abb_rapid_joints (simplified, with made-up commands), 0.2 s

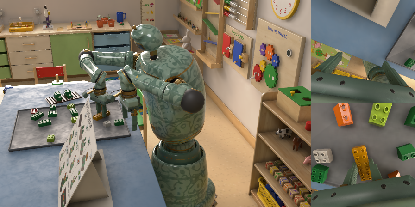R joints 113 31 -94 125 -121 105 35, 421 -88 25, 0 -1 -100, 45 -90 0, 31. L joints 162 70 -118 131 158 -119 98, 393 300 163, 0 0 -100, 0 -100 0, 110. Torso joints 153. Base. Camera 819 1597 893, -35 -83 -43, -92 39 0
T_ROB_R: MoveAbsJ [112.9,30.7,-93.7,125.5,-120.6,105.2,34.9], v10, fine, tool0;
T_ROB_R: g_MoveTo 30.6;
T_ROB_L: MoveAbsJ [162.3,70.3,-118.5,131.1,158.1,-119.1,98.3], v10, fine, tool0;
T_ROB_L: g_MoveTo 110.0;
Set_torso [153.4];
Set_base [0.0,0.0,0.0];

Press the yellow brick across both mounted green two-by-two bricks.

T_ROB_R: MoveAbsJ [115.3,31.9,-92.2,125.5,-118.1,106.9,32.9], v100, fine, tool0;
T_ROB_R: g_MoveTo 0.0;
